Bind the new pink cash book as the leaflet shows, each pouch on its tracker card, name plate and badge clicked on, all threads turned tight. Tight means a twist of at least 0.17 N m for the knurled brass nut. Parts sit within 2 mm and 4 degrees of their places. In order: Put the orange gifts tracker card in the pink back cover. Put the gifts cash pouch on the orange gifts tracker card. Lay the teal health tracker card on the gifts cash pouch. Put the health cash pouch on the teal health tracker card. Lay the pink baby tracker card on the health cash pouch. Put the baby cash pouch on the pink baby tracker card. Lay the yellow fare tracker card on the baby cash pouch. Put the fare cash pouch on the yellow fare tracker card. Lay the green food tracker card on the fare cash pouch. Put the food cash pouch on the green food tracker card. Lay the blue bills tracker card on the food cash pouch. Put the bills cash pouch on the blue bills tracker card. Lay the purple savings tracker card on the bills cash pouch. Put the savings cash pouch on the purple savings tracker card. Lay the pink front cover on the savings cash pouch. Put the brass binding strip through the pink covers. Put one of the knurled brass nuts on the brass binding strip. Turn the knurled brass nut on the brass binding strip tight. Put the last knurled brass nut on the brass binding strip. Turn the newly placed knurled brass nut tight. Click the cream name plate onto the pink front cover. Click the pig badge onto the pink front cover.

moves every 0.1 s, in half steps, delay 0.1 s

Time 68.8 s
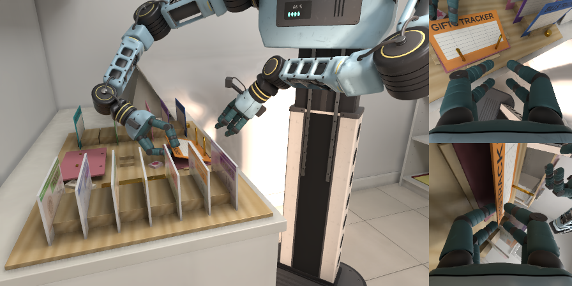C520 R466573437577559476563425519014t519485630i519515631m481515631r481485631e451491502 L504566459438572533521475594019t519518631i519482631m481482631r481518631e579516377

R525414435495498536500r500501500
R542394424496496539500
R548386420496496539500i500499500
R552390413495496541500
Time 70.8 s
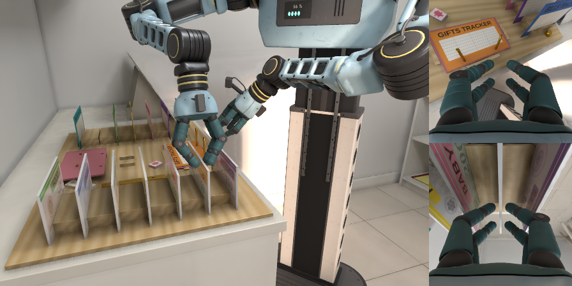C520 R489562387508596472596500529015t519485631i519516631m481515631r481485631e451493469 L504566459438572533521475594019t519518631i519482631m481482631r481518631e579516377

hold
R502500501
hold
Rt500504500i500496500m500496500r500504500
hold
Rt500504500i500496500m500496500r500504500
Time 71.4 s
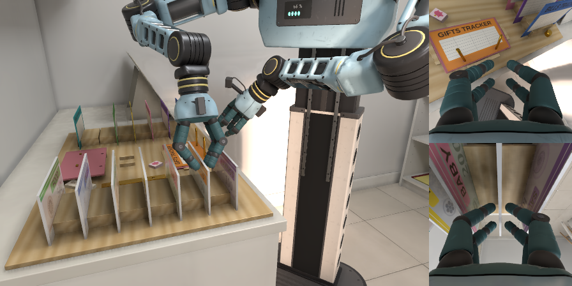C520 R489563387508596472596500529013t519485631i519515631m481515631r481485631e451493469 L505566459438572533521475594019t519518631i519482631m481482631r481518631e579516377

Rt500504500i500496500m500496500r500504500
Rt500504500i500496500m500496500r500504500
Rt500504500i500496500m500496500r500504500
Rt500504500i500496500m500495500r500504500
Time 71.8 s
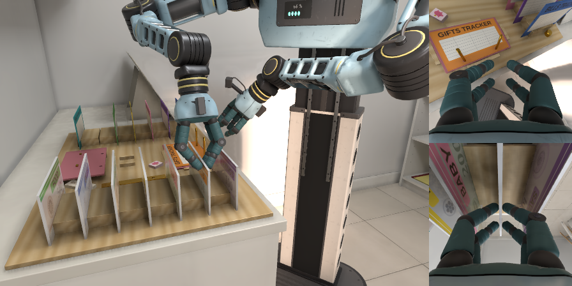C520 R489563387508596472596500529003t519491631i519510631m481510631r481490631e451493469 L505566459438572533521475594019t519518631i519482631m481482631r481518631e579516377

Rt500501500i500499500m500499500r500501500
Rt500514492i500478487m500478487r500522487
Rt500527481i500461469m500461468r500539469
Rt500534472i500454452m500454451r500546452
Ri500455454m500455453r500544454
Rt500532474
hold
R502492501t500531475
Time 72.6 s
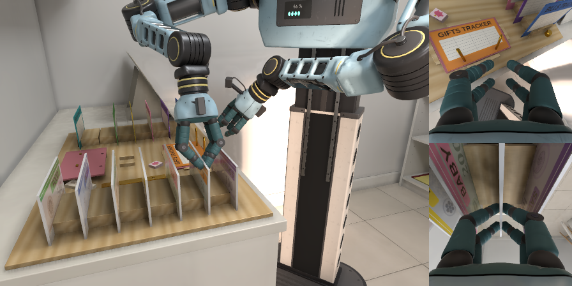C520 R489563387508596472596500529000t519494629i519507630m481507630r481494630e451493469 L504566459438572533521475594019t519518631i519482631m481482631r481518631e579516377

R501480503e496486499
R501454503
R503422503
R500396506501500496500
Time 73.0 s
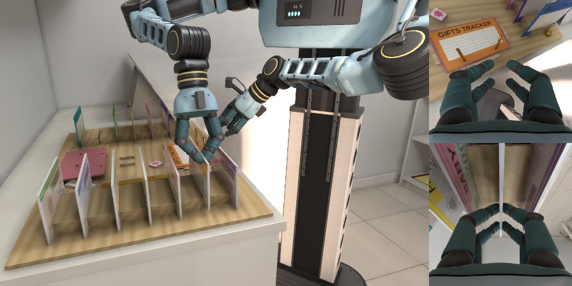C520 R489558387508596472596500529000t519494629i519507630m481507630r481494630e450491469 L505566459438571533521475594019t519518631i519482631m481482631r481518631e579516377

R497380520505500487500
R488388536509498476500
R483412551512498464500
R477444560514498458500
